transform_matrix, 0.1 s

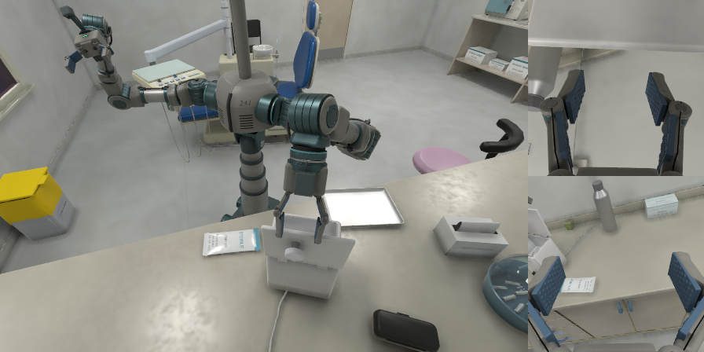R 450 -242 539, 69 67 -27, 65 -74 -17, 96. L 578 486 373, 45 14 -88, -30 95 0, 60. Base. Camera 851 576 773, -64 -38 -67, -49 87 -3
right matrix: 0.311 0.651 0.692 0.450 0.055 -0.739 0.671 -0.242 0.949 -0.170 -0.266 0.539; gripper: 0.096
left matrix: -0.843 -0.301 0.446 0.578 -0.266 0.954 0.141 0.486 -0.468 0.000 -0.884 0.373; gripper: 0.060
base: 0.000 0.000 0.000

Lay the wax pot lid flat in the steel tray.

right matrix: 0.310 0.651 0.693 0.450 0.056 -0.740 0.670 -0.242 0.949 -0.169 -0.266 0.539
left matrix: -0.791 -0.301 0.532 0.540 -0.252 0.954 0.165 0.481 -0.557 -0.004 -0.830 0.382
